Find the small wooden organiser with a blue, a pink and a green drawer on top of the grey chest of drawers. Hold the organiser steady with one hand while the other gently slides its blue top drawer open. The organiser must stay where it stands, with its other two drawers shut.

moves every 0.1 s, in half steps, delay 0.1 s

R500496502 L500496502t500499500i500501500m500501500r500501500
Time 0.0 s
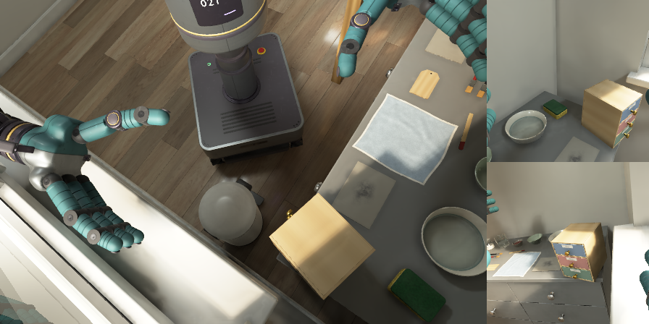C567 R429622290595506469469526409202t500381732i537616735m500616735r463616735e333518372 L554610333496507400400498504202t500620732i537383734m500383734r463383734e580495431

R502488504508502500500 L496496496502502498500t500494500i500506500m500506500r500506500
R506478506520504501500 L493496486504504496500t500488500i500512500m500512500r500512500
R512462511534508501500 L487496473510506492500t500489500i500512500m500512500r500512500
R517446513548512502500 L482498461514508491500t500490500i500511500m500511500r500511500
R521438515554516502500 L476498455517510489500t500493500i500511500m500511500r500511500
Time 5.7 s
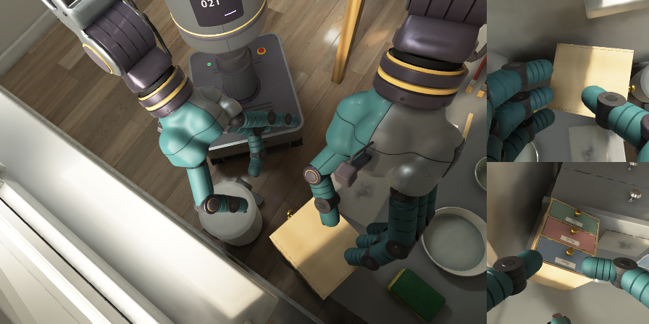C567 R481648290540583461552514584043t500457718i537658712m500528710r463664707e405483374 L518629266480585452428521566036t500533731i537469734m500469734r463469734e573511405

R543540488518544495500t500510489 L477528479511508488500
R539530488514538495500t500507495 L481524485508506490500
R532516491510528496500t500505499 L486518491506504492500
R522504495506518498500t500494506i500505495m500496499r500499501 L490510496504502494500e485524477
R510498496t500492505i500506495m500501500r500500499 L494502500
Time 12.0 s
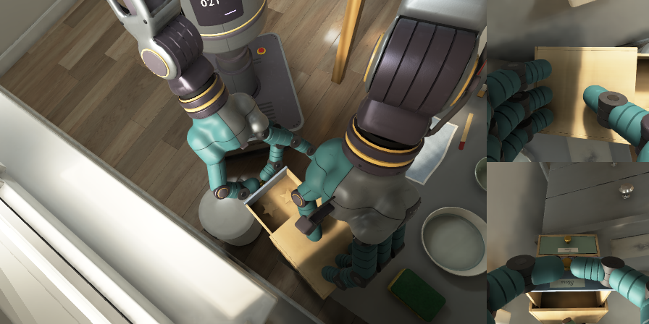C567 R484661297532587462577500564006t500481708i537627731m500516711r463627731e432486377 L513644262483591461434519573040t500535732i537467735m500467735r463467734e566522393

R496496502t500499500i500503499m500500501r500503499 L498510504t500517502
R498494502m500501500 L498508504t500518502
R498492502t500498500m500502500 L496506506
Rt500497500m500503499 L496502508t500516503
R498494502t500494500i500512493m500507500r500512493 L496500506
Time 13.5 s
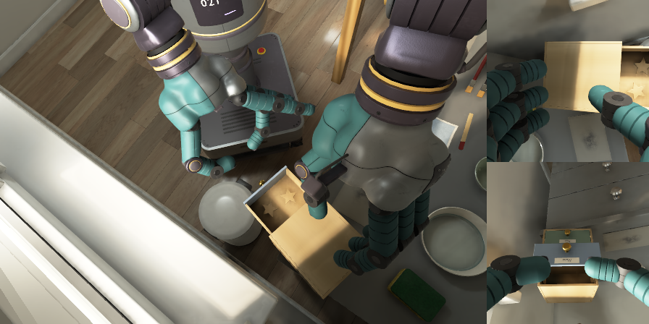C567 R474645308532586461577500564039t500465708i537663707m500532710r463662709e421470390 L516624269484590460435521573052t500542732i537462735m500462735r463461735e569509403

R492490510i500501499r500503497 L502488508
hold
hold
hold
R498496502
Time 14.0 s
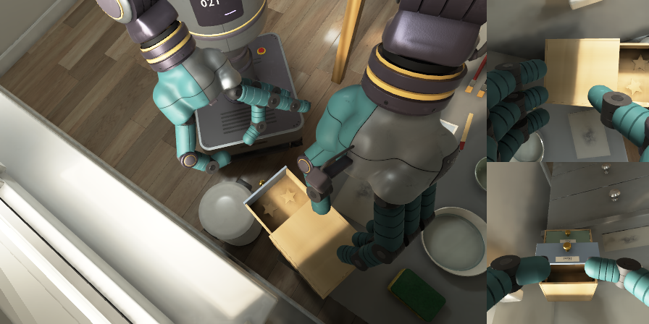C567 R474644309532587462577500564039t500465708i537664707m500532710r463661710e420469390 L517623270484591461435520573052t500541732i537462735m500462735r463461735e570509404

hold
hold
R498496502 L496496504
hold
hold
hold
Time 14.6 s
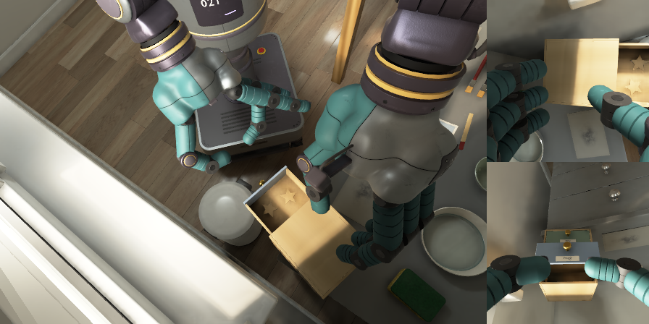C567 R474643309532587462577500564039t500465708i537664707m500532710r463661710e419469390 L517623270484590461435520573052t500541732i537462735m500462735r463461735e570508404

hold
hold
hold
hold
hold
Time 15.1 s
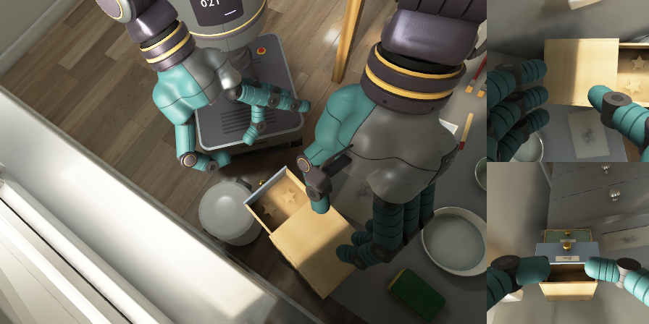C567 R474643309532587462577500564039t500465708i537664707m500532710r463661710e419469390 L517623270484591461435520573052t500541732i537462735m500462735r463461735e570508404

hold
hold
hold
hold
hold
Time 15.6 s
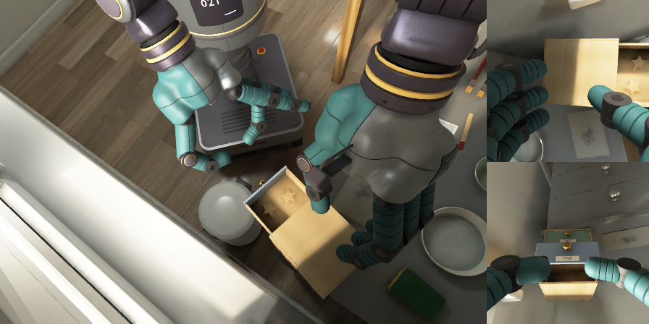C567 R474643309532587462577500564039t500465708i537664707m500532710r463661710e419469390 L517623270484591461435520573052t500541732i537462735m500462735r463461735e570508404

done
